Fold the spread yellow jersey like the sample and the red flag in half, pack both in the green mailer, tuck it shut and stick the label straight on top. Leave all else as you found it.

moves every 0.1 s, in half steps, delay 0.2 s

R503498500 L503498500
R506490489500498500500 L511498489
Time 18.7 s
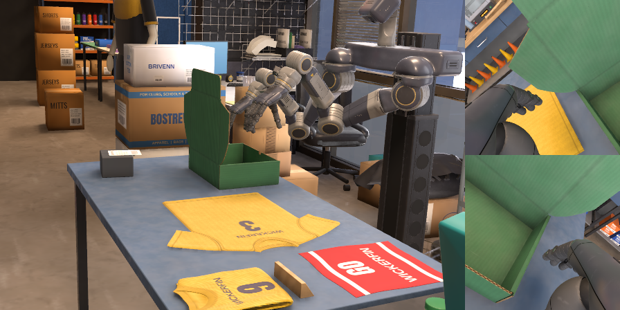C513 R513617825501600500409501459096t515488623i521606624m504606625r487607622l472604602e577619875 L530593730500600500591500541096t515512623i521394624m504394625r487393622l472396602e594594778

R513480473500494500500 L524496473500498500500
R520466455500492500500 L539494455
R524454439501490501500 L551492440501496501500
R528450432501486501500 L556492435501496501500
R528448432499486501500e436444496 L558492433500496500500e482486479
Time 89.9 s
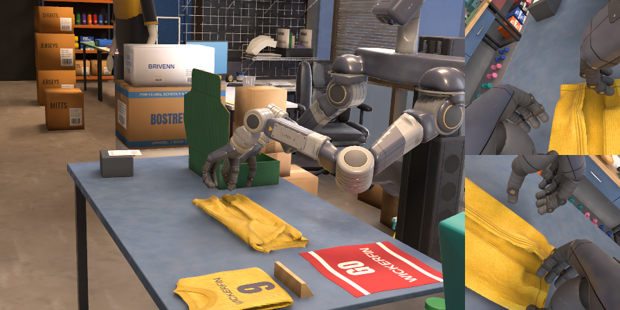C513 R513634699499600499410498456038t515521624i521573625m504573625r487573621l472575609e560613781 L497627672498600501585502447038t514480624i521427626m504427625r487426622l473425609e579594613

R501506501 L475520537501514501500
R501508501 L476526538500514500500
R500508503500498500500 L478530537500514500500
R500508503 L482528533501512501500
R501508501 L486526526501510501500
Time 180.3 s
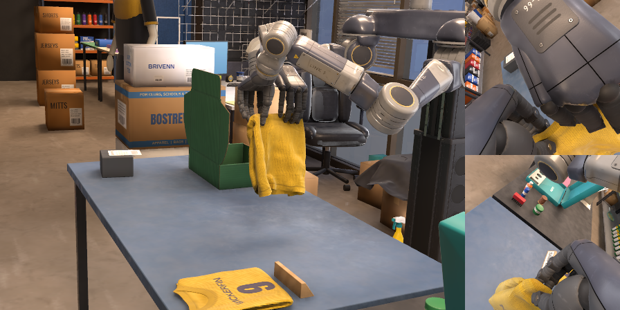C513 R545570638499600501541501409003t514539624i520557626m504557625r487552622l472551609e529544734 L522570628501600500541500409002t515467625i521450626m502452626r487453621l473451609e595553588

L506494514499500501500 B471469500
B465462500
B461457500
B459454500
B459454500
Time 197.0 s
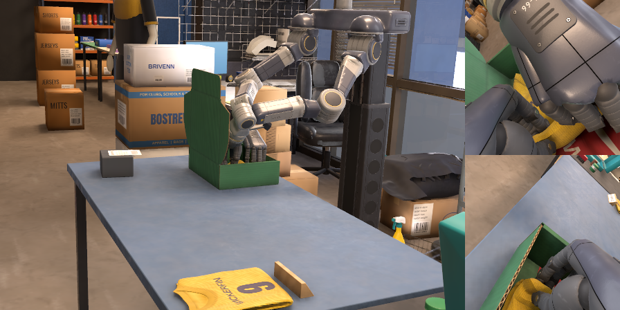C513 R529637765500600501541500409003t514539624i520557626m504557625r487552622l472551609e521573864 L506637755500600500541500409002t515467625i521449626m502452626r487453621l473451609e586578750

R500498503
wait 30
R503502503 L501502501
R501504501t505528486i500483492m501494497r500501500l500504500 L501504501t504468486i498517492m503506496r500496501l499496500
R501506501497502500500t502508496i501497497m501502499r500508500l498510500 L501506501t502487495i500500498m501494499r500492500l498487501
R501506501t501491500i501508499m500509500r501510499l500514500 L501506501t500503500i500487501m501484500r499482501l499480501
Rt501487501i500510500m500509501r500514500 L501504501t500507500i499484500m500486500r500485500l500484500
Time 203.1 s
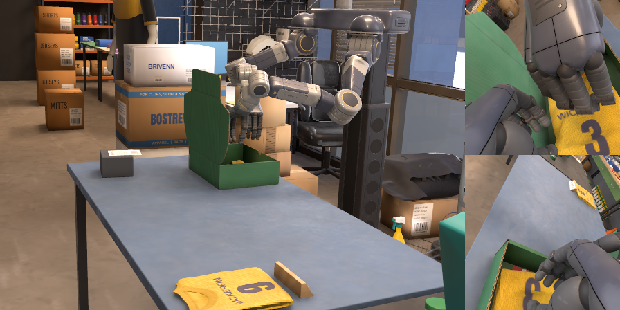C513 R525609776500600497512497401026t515527624i521567625m504567626r487568621l473569609e510564881 L510609755499600501566502425024t515473625i521433625m504433625r488432622l472431609e599577743

R483474554500532500500 L523474506500468500500
R483476548500532500500 L520474508501468501500
R482476541500532500500e499498530 L517474508501470501500
R479476535500530500500e497494523 L516476507500472500500
R476476533500530500500e497494520 L516476507500472500500
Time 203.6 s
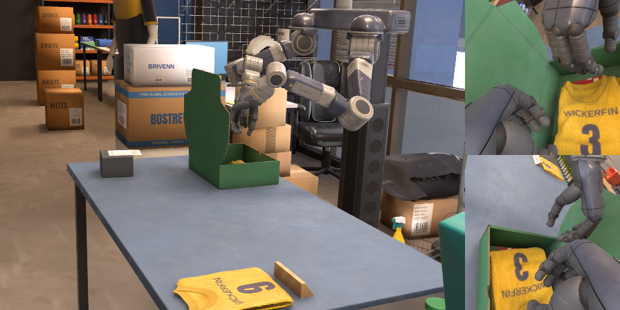C513 R520602791499600496480495402026t515527624i521567625m504567626r487568621l473569609e510566895 L516602755497600502586504449024t515473625i521433625m504433625r488432622l472431609e608583744

R472476531500532500500 L514476508501472501500
R470478530500530500500 L513478510500472500500
R468480527500530500500 L513478510500472500500e506500500
R465480524500530500500 L514480511500472500500
R465480521500530500500 L513482510500474500500
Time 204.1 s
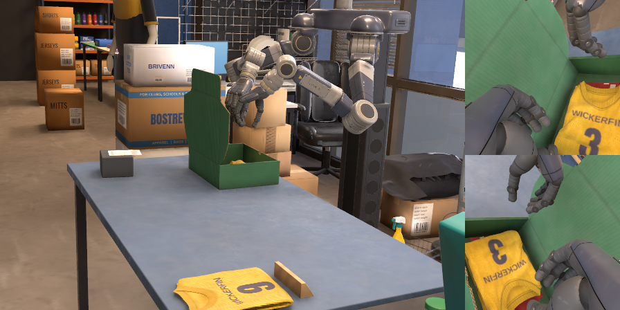C513 R513596800498600495452495413026t515527624i521567625m504567626r487568621l473569609e510565901 L519596757496600501597505475024t515473625i521433625m504433625r488432622l472431609e612586746

R470484516500524500500 L510484510500478500500
R477490511499518501500 L506488508500484500500
R489494506500510500500 L503494506500492500500
hold
hold
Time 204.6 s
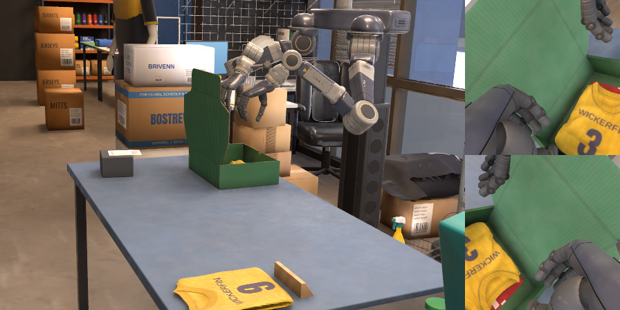C513 R504592805497600495432494427026t515527624i521567625m504567626r487568621l473569609e509564902 L522591759495600500600505497024t515473625i521433625m504433625r488432622l472431609e612586746

hold
R497492506500502500500t500496500i500504500m500505500r500504500l500505500 L504492493500496500500t500505500i500495500m500495500r500496500l500495500
R492484511500506500500 L506484486500494500500
R485476516501508501500t500496500m500504500 L504476476500490500500
R477468517503510500500e490476501 L504470467500486500500
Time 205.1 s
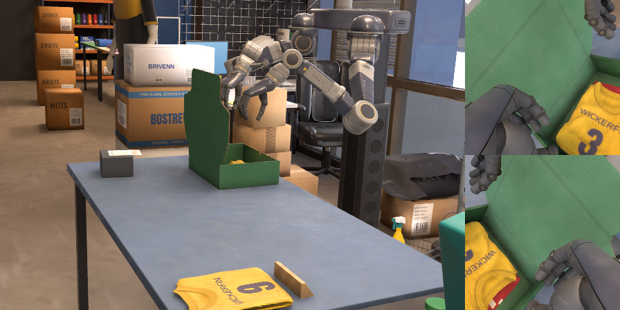C513 R502590806497600496429495430031t515524624i521570625m504571626r487571621l473573610e509563902 L522589758495600500600505501031t515476625i521430625m504430625r488429622l472427609e612586746

R469462517501514499500e489472500 L501464462500484497500
R465460516501516499500e489472500 L497462458500482497500
R462462513501516499500 L491462458500480497500
R462464510501516499500 L488464460499480499500
R462466507501516499500 L486466463499482499500
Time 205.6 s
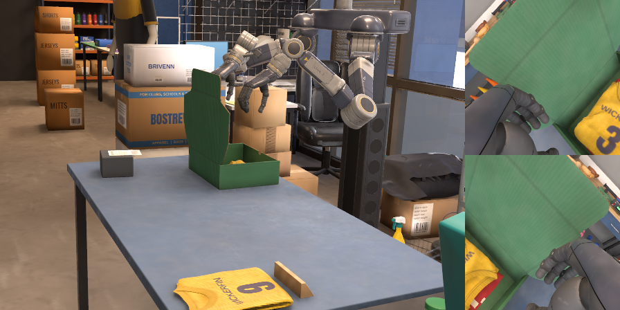C513 R493580810497600498420497440034t515522624i521571625m504572626r487572621l473574609e506556902 L522580747497600500599503517034t515477625i521429625m504428625r488428622l472426609e608578740

R460468503501514499500 L481470465501482499500
R456470499501514499500 L474470466501484499500
R453470496501514499500 L470470468499486499500e470460485
R453474493500512500500 L464472468499488499500e469458486
R450476490500512500500 L459476468500488500500
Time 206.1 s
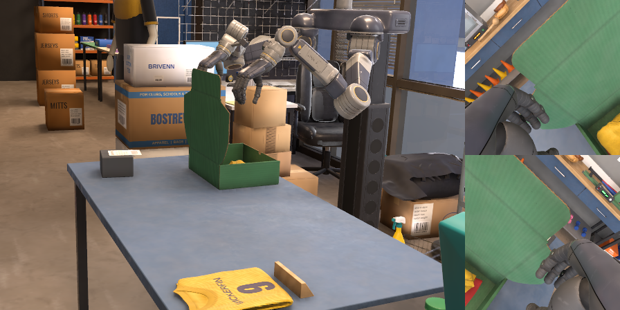C513 R482572810499600499413499450034t515522624i521571625m504572626r487572621l473574609e505551898 L516573737499600500595501531034t515477625i521429625m504428625r488428622l472426609e603571737

R452484486500510500500 L455482472500488500500
R452492483500508500500e497480475 L453490476500490500500
R457498483 L457496480
R463500486 L463498483
R473500490 L473500487
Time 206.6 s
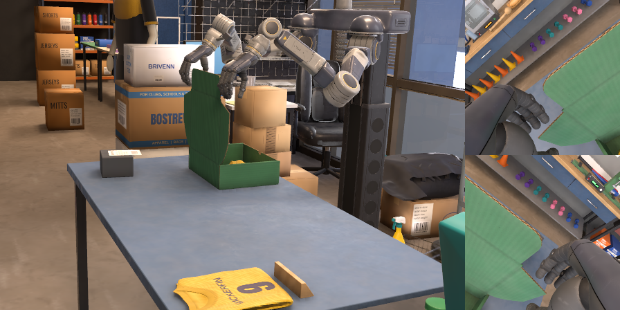C513 R468568806500600500409500459034t515522624i521571625m504572626r487572621l473574609e503545892 L503568729500600501591500541034t515477625i521429625m504428625r488428622l472426609e593561735

R482500493 L482502493
L493502499
L500498500
hold
hold
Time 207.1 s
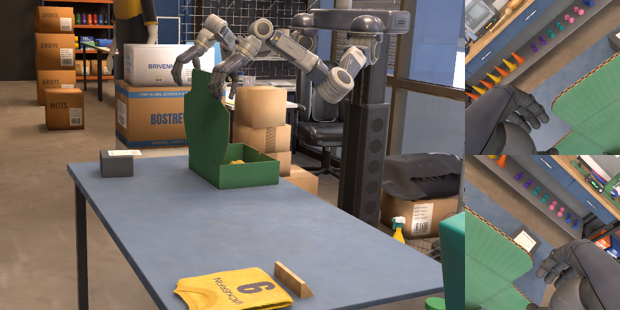C513 R463568804500600500409500459034t515522624i521571625m504572626r487572621l473574609e503543888 L497569726500600500591500541034t515477625i521429625m504428625r488428622l472426609e588558736

R501506501t500505500i500496500m500495500r500496500l500497500 L501506504t500494500i500504500m500504500r500505500l500504500
R503514503t500506500m500494500l500496500 L503514506i500505500m500505500r500506500l500505500
R504524501i500496500m500494500r500496500l500496500 L504522507i500505500m500505500
R504530501500502500500i500499500m500499500r500497500l500496500 L504528507499500499500t500496499i500501500m500501500l501504500
R504532501t501513497i500493499m500496499 L504530504t501488497i500505499m500502499
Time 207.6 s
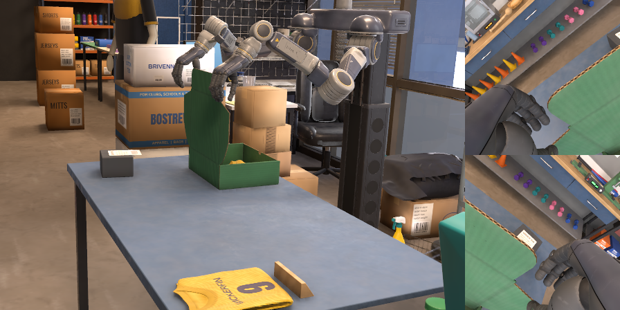C513 R463572804500600500409500459025t515527624i521567625m504566626r487568621l473570609e503545889 L498572727500600500591500541024t515472625i521433625m504433625r488434622l472430609e589561737

R503532503t500503499i500499499m500498499 L503532503t500497499i500502500m500501500
R503532503t501510498i500495499m500496499e501512504 L501532501t501492498i500505499m500503499e509512503
R501530501t499494502i500501501m500501501 L501530501t499506502i500499501m500501501
R501524501i500501501 L501522501
R503518503 L503516503
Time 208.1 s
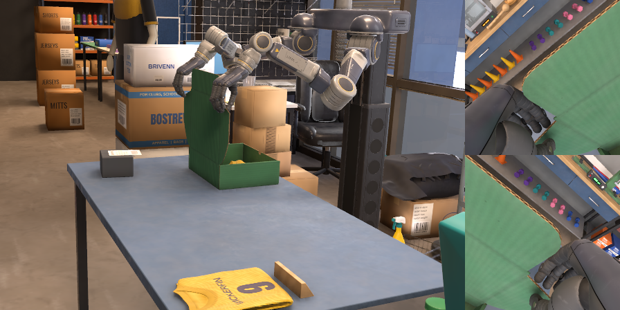C513 R463580804500600500409500459012t516536623i521563624m504563625r487566621l473568609e504549889 L498580727500600500591500541013t516464623i521437625m504435625r488434622l473433609e591564738

R503508503t500497500m500501500 L503508503t500503500
hold
R501498501 L501498501
hold
Rt500504500i500496500m500495500r500497500l500496500 Lt500496500i500506499m500505499r500505500l500505500
Rt500505500i500495500m500494500r500496500l500495500 Li500507499m500506499r500506500
Ri500495500r500496500l500494500 Lt500496500i500506500r500506500l500505500
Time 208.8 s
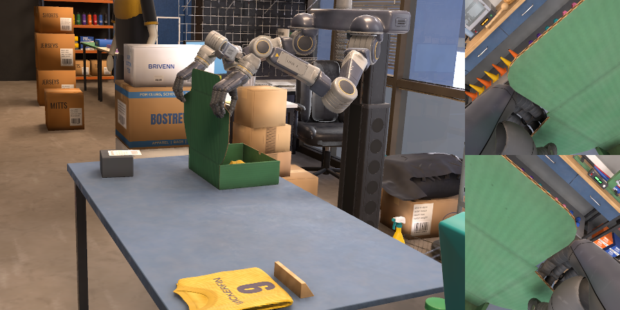C513 R463583804500600500409500459021t515529624i521565625m504565626r487566621l473568609e505551890 L498583727500600500591500541021t515471624i521435626m504435626r488434622l473433609e592567738

Rt500504500i500496500m500496499r500496500l500495500 Lt500496500m500503500l500503500
Rt500502499i500498499m500498499r500496500l500497500 Lt500498499i500500499m500500501
Rt501507498i500496499m500497499 Lt501493499i500503499m500501500
Rt500501500i500499500m500499500 Lt500499500i500501500m500499500
Rt500503500i500498500 Lt500497499i500503500m500501499r500501500
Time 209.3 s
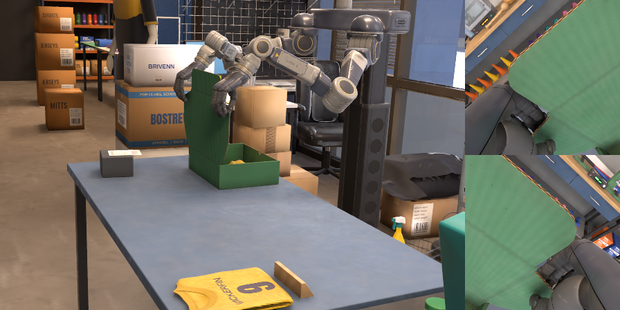C513 R463583804500600500409500459008t515535624i521558625m504558625r487559621l473560609e505551890 L498583727500600500591500541009t515465624i521442625m504441625r488441622l473439609e592567738

Rt500505499i500497500m500499500 Lt499502501i500499500m500501500
Ri500496499 Lt500498500i500501500
Rt500497501i500502500m500501500 Lt500494499i500502499m500502500
Ri500503501 Lt500501500i500499500m500501500
Rt499495502
